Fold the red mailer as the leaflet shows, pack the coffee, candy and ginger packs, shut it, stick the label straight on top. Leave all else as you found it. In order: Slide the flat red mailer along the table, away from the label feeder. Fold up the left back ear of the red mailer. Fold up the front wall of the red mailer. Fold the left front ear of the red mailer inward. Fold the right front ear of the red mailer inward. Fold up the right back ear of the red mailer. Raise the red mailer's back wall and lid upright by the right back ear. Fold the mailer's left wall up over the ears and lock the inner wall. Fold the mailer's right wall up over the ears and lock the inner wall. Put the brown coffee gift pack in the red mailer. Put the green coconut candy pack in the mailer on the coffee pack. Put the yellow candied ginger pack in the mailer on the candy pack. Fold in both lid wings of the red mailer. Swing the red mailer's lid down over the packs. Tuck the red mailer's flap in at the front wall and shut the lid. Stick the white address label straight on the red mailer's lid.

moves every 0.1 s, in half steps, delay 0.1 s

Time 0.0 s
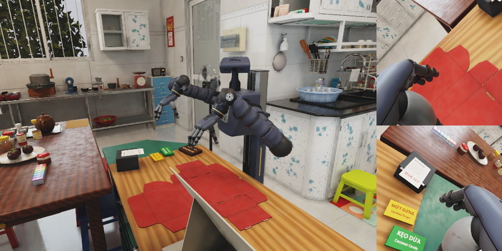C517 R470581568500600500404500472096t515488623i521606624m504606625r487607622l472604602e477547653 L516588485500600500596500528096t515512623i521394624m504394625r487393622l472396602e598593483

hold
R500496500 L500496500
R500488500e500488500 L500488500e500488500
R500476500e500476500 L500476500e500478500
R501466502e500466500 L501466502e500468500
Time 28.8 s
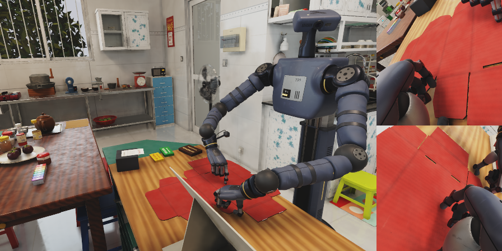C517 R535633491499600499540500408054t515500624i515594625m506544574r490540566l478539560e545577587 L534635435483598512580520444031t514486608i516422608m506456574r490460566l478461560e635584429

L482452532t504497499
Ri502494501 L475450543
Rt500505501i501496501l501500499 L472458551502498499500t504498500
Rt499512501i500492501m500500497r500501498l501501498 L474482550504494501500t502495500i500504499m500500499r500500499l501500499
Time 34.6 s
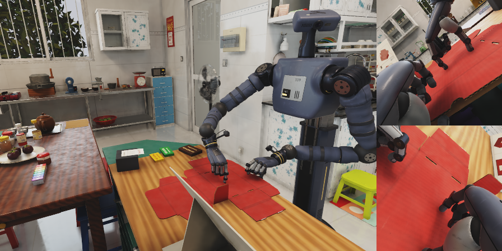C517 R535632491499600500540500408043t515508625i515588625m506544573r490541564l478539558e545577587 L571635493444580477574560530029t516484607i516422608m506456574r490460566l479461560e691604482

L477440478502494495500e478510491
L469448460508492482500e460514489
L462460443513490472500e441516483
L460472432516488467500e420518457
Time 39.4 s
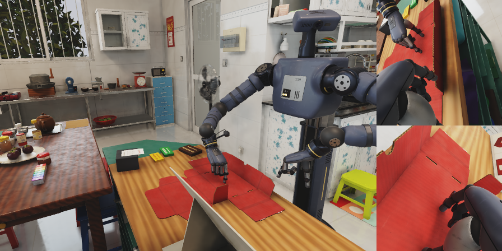C517 R535632491499600500540501408043t516508625i514589625m506544573r490541564l478539558e545577587 L599615449490599491572501430064t515507624i515399625m506457574r490460566l479461560e693553412

L496554482491534505500t500504499i500496499
L488564485491534503500
L490544491494522502500
L492516496
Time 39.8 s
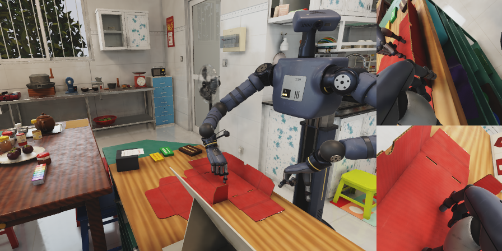C517 R535632491499600500540501408043t516508625i514589625m506544573r490541564l478539558e545577587 L599626446484598488554499416070t515512623i515396624m506457574r490460566l479461560e692558413

hold
hold
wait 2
L469516507
L439526514499502498500
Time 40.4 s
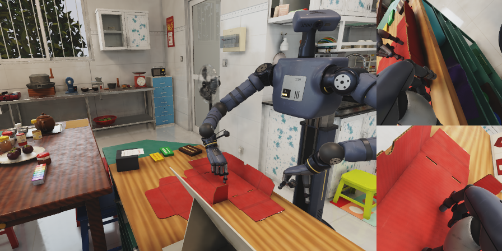C517 R535632491499600500540501408043t516508625i514589625m506544573r490541564l478539558e545577587 L599627445483598488553499415070t515512623i515396624m506457574r490460566l479461560e691559414

L421514493
L414494470
L411484484
L411480513
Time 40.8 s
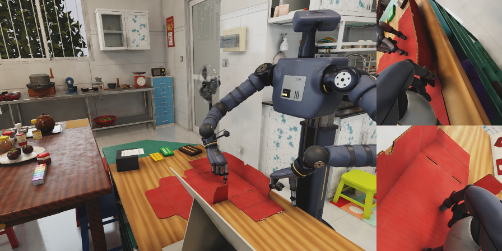C517 R535632491499600500540501408043t516508625i514589625m506544573r490541564l478539558e545577587 L584629444484598488552498414070t515512623i515396624m506457574r490460566l479461560e679572417

L427480544503500497500
L446482562505500490500i499497499
L463494562510498479500i500496499
L475506554513498472500i500495498
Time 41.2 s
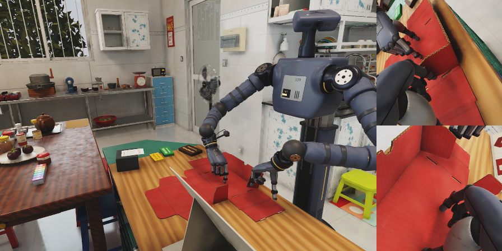C517 R535632491499600500540501408043t516508625i514589625m506544573r490541564l478539558e545577587 L570624452487599490551498414070t515512623i515397625m506457574r490460566l479461560e662579420

L489514545516500469500
L497520539516500467500
L506520534516500467500
L510518528516500469500
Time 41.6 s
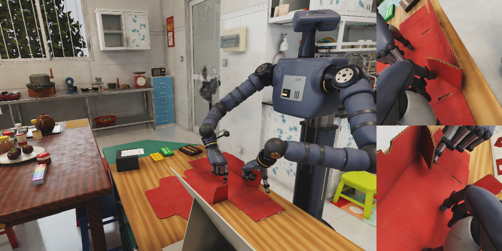C517 R535632491499600500540501408043t516508625i514589625m506544573r490541564l478539558e545577587 L568626462509600500551496414071t515512623i515396624m506457574r490460566l479461560e649583424

L506512517510500479500i501496499
Li501495498
hold
hold
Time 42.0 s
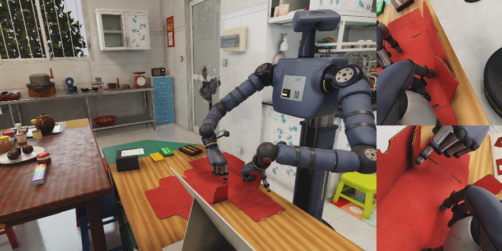C517 R535632491499600500540501408043t516508625i514589625m506544573r490541564l478539558e545577587 L570628467524597507551494414072t515512623i515393623m506457574r490460566l479461560e645584426

hold
Li500501501
hold
L497504499i500502501
L497506499
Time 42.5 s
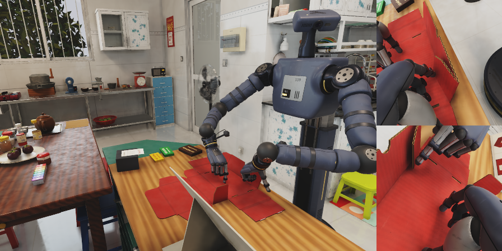C517 R535632491499600500540501408043t516508625i514589625m506544573r490541564l478539558e545577587 L570628467524597507551494414073t515512623i515392623m506457574r490460566l479461560e645584426

Li501503501
L496504499
Li501502501
hold
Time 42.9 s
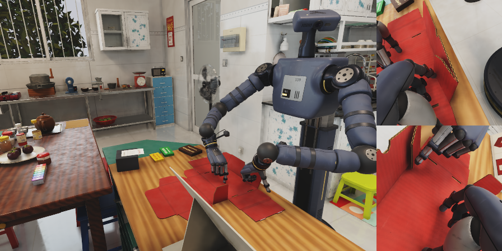C517 R535632491499600500540501408043t516508625i514589625m506544573r490541564l478539558e545577587 L571629467524597507551494414071t515512623i516394623m506457574r490460566l479461560e645584426

hold
R500534511 L495502498501500502500i500501500
R501518504504502499500 L489500483501500508500
R501496502502506499500l501500501 L486498467499502515500
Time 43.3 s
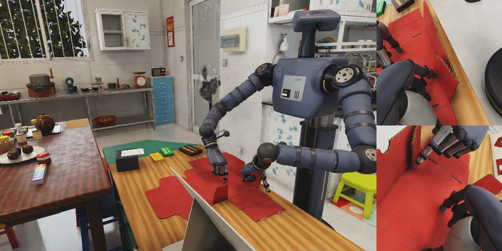C517 R535632491499600500540501408044t515507625i514589625m506544573r490541564l478539558e545577587 L570629467522597508551495414071t515512623i516395624m506457574r490460566l479461560e645584426

R501470521502506499500t500496499i501504500m500500501r500500501 L483498459499502520500
R500444547500506500500t500496499i501504500 L482496462499502520500t500498501i499503501
R498440575497506499500t500494500i501505500m500500501r500499501l500500501 L474494475497504514500i499502501
R494448589497504499500t500496500i500503500m500500501 L464490490493508511500t500497501i499504501
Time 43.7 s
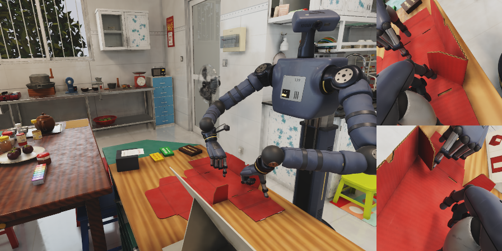C517 R534625498499600501536501407054t515500624i515594625m506544574r490541565l479539559e544575594 L566628458509599506550501413069t515511623i515397624m506457574r490460566l479461560e648583424

R488458596499504498500t500495500i500505500 L457492499493510509500t500497501i500502501
R483462598500506500500 L457492499495510508500t500495501i500504501
R483466598500506500500t500495500i500504500 L466494500496508508500t500493502i500508502m500500499l500500499
R485472599502506499500i500503500 L475496507496506508500t500498500i500503500m500500499l500501500
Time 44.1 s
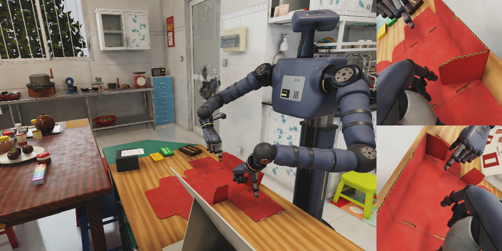C517 R532616519499600499532500405063t515494624i515600625m506544574r490540566l479539560e545569614 L556626457503600502543500410062t515506625i515401626m506457574r490460566l479461560e641582425

R487482598500506500500t500497499i500503499 L478500521t500497499i500503499m499500500
R495492598499504504500t500497499i500503499 L479502535498496501500t500499499m500500501
R512504598499500509500 L476504551497494499500t500498499i500503499
R529514598498498513500 L475504560498494501500t500496500i500505499
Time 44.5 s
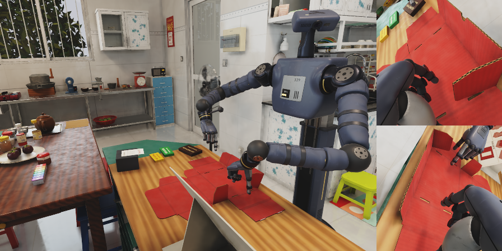C517 R530612540497600499529500404068t515490624i515602625m506544574r490540566l479539560e552560633 L551626463501600500544500410056t515502624i515405625m506457574r490460566l479461560e637583428

R544524586497496516500t500498500i500503499 L476506562498492501500t500495500
R553534564497494516500 L479508559498492501500t500495499i500505496
R556556531497490516500 L483510547500494500500t500495497i500503496
R550572503497490514500 L488516532500494500500t500494497i500503499
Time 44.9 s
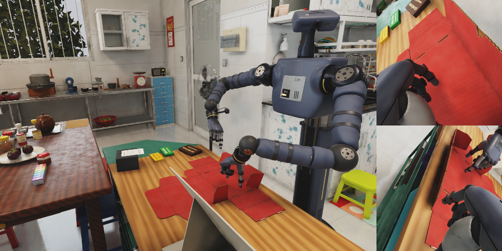C517 R539618557485599497532502405073t515487623i515606624m506544574r490540566l479539560e563546649 L546627476501600499548498412047t515497624i515412623m506457575r490460566l479461560e631586433

R531552493496494508500 L495532515t500489501i501509499m500500498r500499498l500499498
L501546504t500500499i500500499m500500499r499500500l500499500
R502502499 L509544495t500499501i500502499
L514538491t501493500i501506499m500500498r500500498l501500499
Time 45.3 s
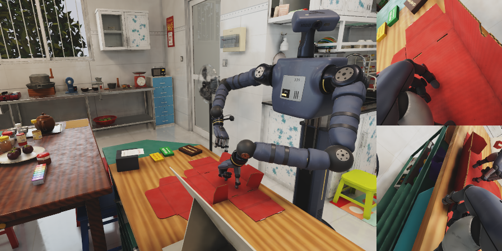C517 R544626556480598494536501407073t515487623i515606624m506544574r490540566l479539560e565548650 L545633479501600499550498413038t515490622i515417621m506456573r490460565l478461559e630588437

L513538489t502488499i501513498m500500497l501500497
Lt502496499i501506499m500500497r500500497
Lt502498500m500500497r500500497l501500497
Li500497501m500500497r500500497
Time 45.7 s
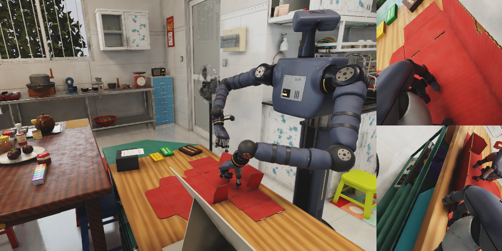C517 R545627556480598494535501407073t515487623i515606624m506544574r490540566l479539560e565548650 L546634478501600497550497413030t514485620i516425619m506456571r490460563l479461557e631588437

Lt501501501i499497501m500500497l500500498
Lt501502501i499497501m500500497r500500497l500500498
R493500498 Lm500500497l500500498
R490502497 Lm500500497r500499497l500499498
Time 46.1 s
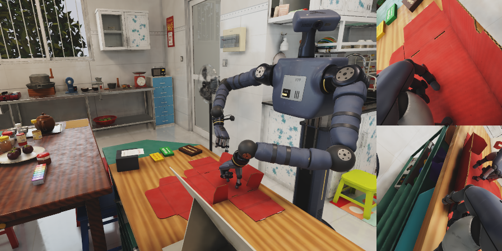C517 R545627556480598494536501407073t515487623i515606624m506544574r490540566l479539560e565548650 L546633477501600497550497413029t514484620i516424619m506456567r490460559l479460554e631588436

hold
Lm500499498l500499499
hold
Lm500499498r499499499l500499499
R495510485
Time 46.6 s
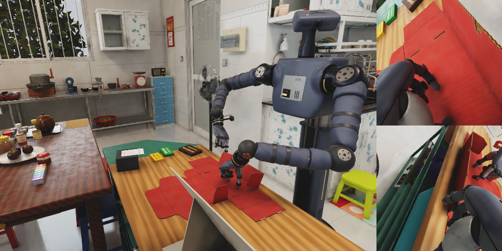C517 R544627556480598494535501407073t515487623i515606624m506544574r490540566l479539560e565549649 L546633477501600497550497413030t514484620i516424619m506455564r490459557l478459552e631588436

R492524460e484540474
R470522447e476550462 Lr500498499
R436500453 L506536498
R425482451
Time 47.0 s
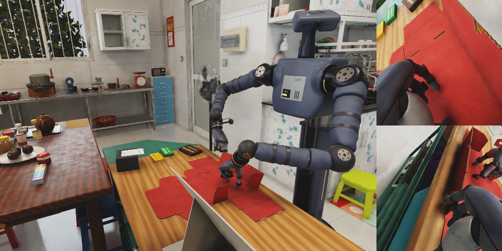C517 R540630548480598494536501407073t515487623i515606624m506544574r490540566l479539560e562556645 L546633477501600497550497413030t514485620i516424619m506455562r490458556l478458551e631588436

R439476433
R468476418502500499500
R498478413502500495500
R519488423506500487500
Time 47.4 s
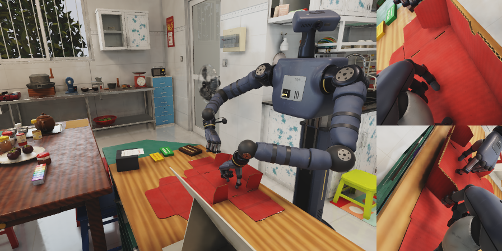C517 R531624534481598495536502407072t515487623i516605624m506544574r490540566l479539560e555564633 L546633477501600497550497413030t514485620i516424619m506455562r490457556l478458551e631588436

R529500440511500477500
R529512457516500469500i499502499
R529518468517500466500
R528522477516500467500i500502499
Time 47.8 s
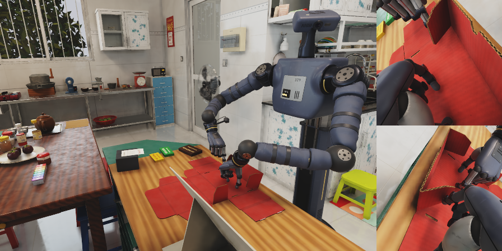C517 R538625523499600504536504407072t515487623i515604624m506544574r490540566l479539560e549570619 L546633477501600497550497413030t514485620i516424619m506455562r490457556l478458551e631588436

R531524485515500465500
R523518492513500472500
Ri501505498
R499504498i501506498
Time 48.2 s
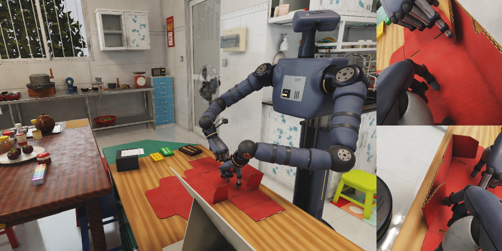C517 R545628521520597514537505407071t515487623i514603625m506544574r490540566l479539560e547574610 L546633477501600497550497413030t514484620i516424619m506455562r490457556l478458551e631588436

hold
Ri501506498
hold
hold
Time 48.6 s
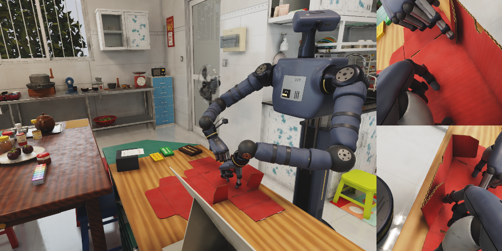C517 R545628521520597514537505407074t515487623i515608623m506544574r490540566l479539560e547574609 L546633477501600497550497413030t514484620i516424619m506455562r490457556l478458551e631588436

Ri501500500
Ri500499500
R497504497i500498501
Ri500498501
Ri500498501
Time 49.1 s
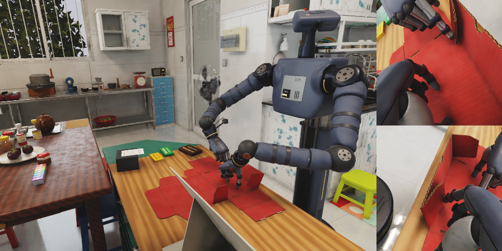C517 R545628521520597514537505407074t515487623i515608623m506544574r490540566l479539560e547574609 L546633477501600497550497413030t514484620i516424619m506455562r490457556l478458551e631588436

Ri500498501
Ri500498501
R492502501498500501500i500498501
R463500509489500510500
R435498515481498518500t500503501
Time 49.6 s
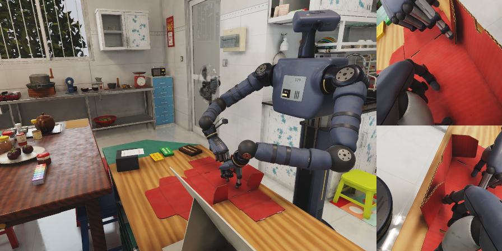C517 R544628521519597512537504407072t515487623i515606624m506544574r490540566l479539560e547574610 L546633477501600497550497413030t514484620i516424619m506455562r490457556l478458551e631588436

R440490511483502519500i500498501
R460482500487506516500t500505501i500497501
R475474494490508514500t500508502i500494502m500500499l500500499
R479468495491510512500t500514503i500487503m500500497r500501498l500500497
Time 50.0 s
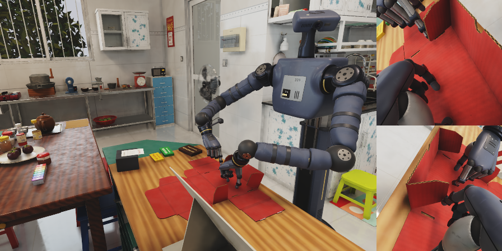C517 R533625522506600500535498406067t515491624i515602625m506544574r490540566l479539560e548572615 L546633477501600497550497413030t514484620i516424619m506455562r490457556l478458551e631588436

R477466500494510507500t500522503i500479503r500500497l501500497e498480518
R474470503494510502500t500498499i500501499m500500501r500500501l500500501e497480516
R472472504493512498500t500493498i500506498
R472472506493514498500t500490497i500508497
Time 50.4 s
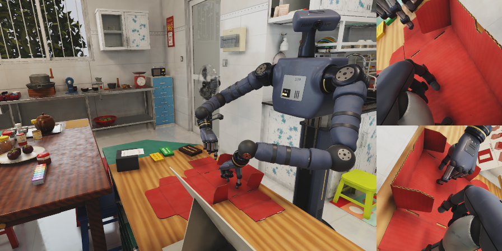C517 R528617522501600494528494404048t515504626i515590627m506543573r490540565l479539558e548568619 L546633477501600497550497413030t514484620i516424619m506455562r490457556l478458551e631588436

R469478507495514498500t500499499i500500499
R467486502495512498500t500502500i500496500
R461496493495510498500t500504500
R454506485495510498500t500504501i500495501l501500500
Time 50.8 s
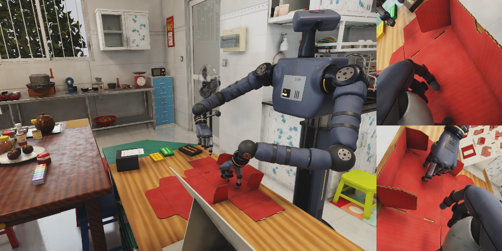C517 R522613523501599490518489402054t515499625i515593626m506544574r490540566l478539560e549567622 L546633477501600497550497413030t514484620i516424619m506455562r490457556l478458551e631588436

R445514478496510499500t501517500i501483500m500500498r500500498l501500498
R439518473496510499500t500502499i500497496m500500501r500501500l501500500
R438524469496510499500i500500493m500500501r500501500
R438528469496510499500t499497495i499504492m500500501r500500501l500500501
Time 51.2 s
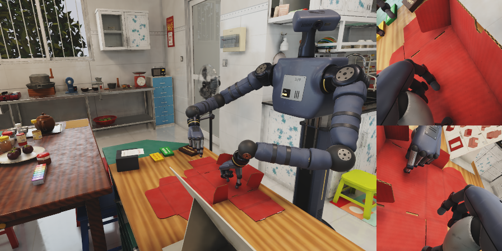C517 R511615519502599486511486402039t516509625i516582624m506544574r490540566l479539559e547569616 L546633477501600497550497413030t514484620i516424619m506455562r490457556l478458551e631588436

R444532474496508499500t500502492i500499492
R450534480496508499500t500503493i500496493
R459542487496510501500t500503493i500497493
R468550493496510501500t500505491i501496493
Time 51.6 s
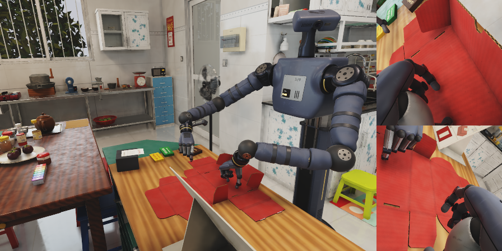C517 R500621514501598482504482402039t515509617i515582614m506544574r490540566l479539559e545572607 L546633477501600497550497413030t514484620i516424619m506455562r490457556l478458551e631588436

R475558494496510499500t500505492
R477558496496510499500t500505493i500498497
R484538497t500505500i500495499m500500499r500500499l500500499
R493516498t500508499i501491497m500500497r500500497l500500497
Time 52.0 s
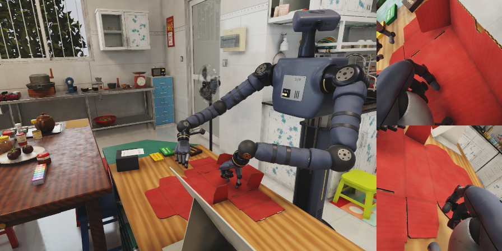C517 R496632513500598479497479402031t516515608i516578608m506544574r490540566l479539559e547577602 L546633477501600497550497413030t514484620i516424619m506455562r490457556l478458551e631588436

Rt500500499i500501500m500500501r499500500l500500501
Rm500500501r500500501l500500501
R497506497
R497516497i500502500
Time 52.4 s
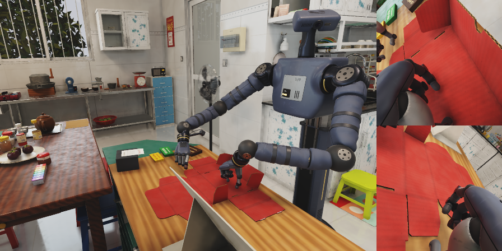C517 R495633513499598479497479402029t516517607i516577607m506544574r490540566l478539559e547577601 L546633477501600497550497413030t514484620i516424619m506455562r490457556l478458551e631588436

R498526494
R499522492
R502514487
R504508482e497498497
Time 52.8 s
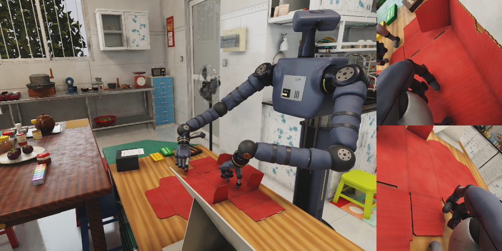C517 R496636512499598479497479402030t515516607i516578607m506544574r490540566l478539559e548579599 L546633477501600497550497413030t514484620i516424619m506455562r490457556l478458551e631588436

R507508478
R503504486t501501500
R501500491
R502490489t502502499
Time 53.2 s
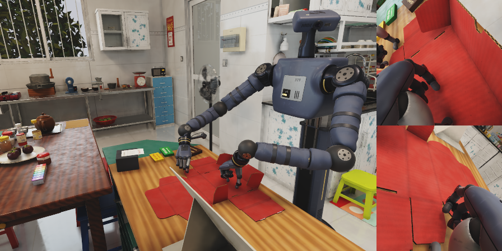C517 R497636510499598480497480402031t514515607i516578607m506544574r490540566l478539559e547578599 L546633478501600497550497413030t514485620i516424619m506455562r490457556l478458551e631588436

R505476483
R508464476t503502498
R513454465t504503498
R521452452 L508536497
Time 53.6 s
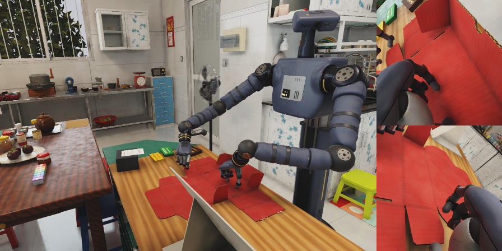C517 R497630508499598480497480402032t514515607i516578607m506544574r490540566l478539559e546577600 L546633478501600497550497413030t514485621i516424619m506455562r490457556l478458551e631588436

R526460442t503502499i500497500
R524486444496506499500t502505499i500496499m500500499r500500499
R520512455493510498500t501505499i501495499m500500497r500500498l501500498
R518528462493512498500t500505499i501495499r500500497
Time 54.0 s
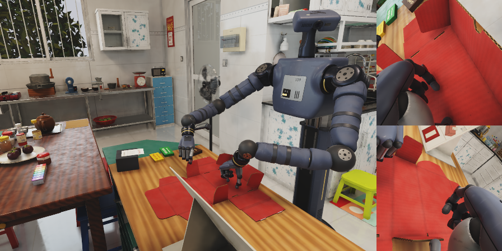C517 R502620499498597478495478403026t517519606i516575607m506544574r490540566l478539559e544574598 L546633477500600497550497413030t513484620i515423619m506455562r490457556l478458551e631588436

R516534462493514498500t500504500i501495499m500500497r500500497l501500497
R516536462491514499500t499501501i501495499m500500497 L504536499
R516520456488514502500t500503500i501495499m500500497r500501498l500501498
R518524457488516502500i500497500r500501498
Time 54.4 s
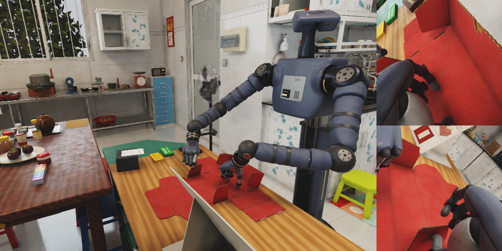C517 R506624491496596473486472405018t517524605i518569606m506544570r490540563l479539556e546578596 L546633477501600497550497413030t514484620i516423619m506455562r490457556l478458551e631588436

R518538457488516502500t500502500m501500500r500501499
R514550463492510501500t501503500i500498501m500500501
R509548473t501503500i500497500
R502532487t501504500i501496500
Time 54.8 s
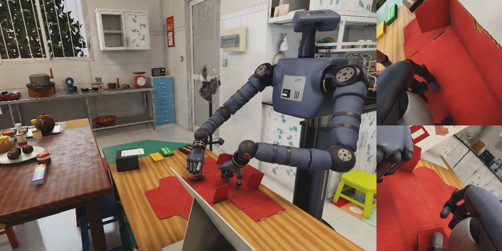C517 R510631483492594467478466409012t517528605i518566606m506544569r490541561l479540555e551584592 L546633477501600497550497413030t514484620i516423619m506455562r490457556l478458551e631588436

Rt500498502i499502502m500500505r500500502l500500502
Rt500497502
hold
Rt500497501i500501500r500500502l500500502
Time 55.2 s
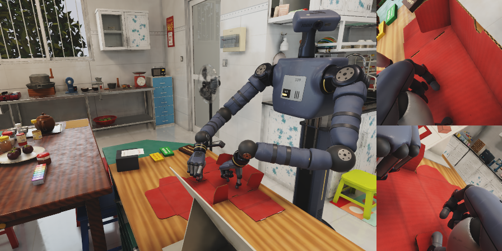C517 R510633482492594466478465409013t517528606i517567608m506543574r490541563l479540557e552586590 L546633477501600497550497413030t514484620i516423619m506455562r490457556l478458551e631588436

Rt500497501
R496502501r500500502
R490468512l500499501
R484434525501498502500t500498500r500499501e479470535
R481444528506488504500e470462530
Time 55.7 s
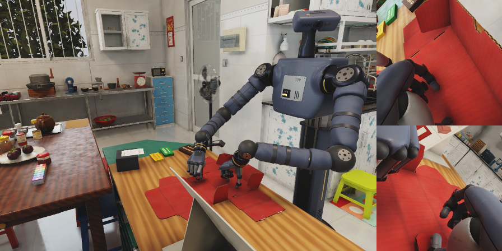C517 R510630483492594467478466409015t517525607i517567608m506544574r490541565l478540559e552585591 L546633477501600497550497413030t514484620i516423619m506455562r490457556l478458551e631588436

R482480526513478506500t500501499
R482502521517472506500
R482504520518468508500
R484506521519466510500t500501500
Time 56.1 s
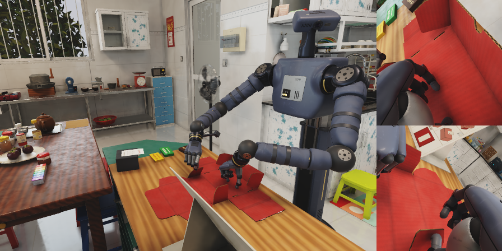C517 R506623489491596473492472404015t517525606i517567608m506544574r490540566l478539559e546578595 L546633477501600497550497413030t514485620i516424619m506455562r490457556l478458551e631588436

R484508521519468510500
R483510519519468510500
R483510517519468510500
R483510519519468510500
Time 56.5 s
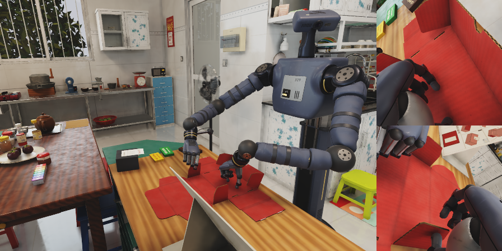C517 R504624494488598484518486403015t517526607i517567608m506544574r490540566l478539559e542573592 L546633477501600497550497413030t514484620i516424619m506455562r490457556l478458551e631588436

R483508519518470508500
R489506510510480505500
hold
hold
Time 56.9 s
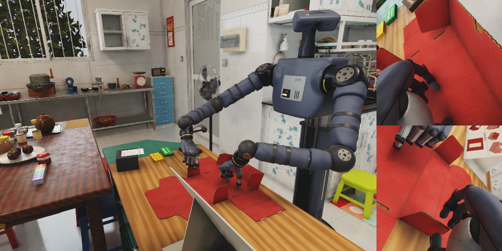C517 R501625498484598492538498407015t517526607i517567608m506544574r490540566l478539559e540570588 L546633477501600497550497413030t514484620i516424619m506455562r490457556l478458551e631588436

hold
Rt500501499i500499499
R495506498t501506498i501495498m500500498r500500499l501500499
Rt500505500i500495500m499500500r499500500l501500500
R497506497502500499500i500496501m500500501
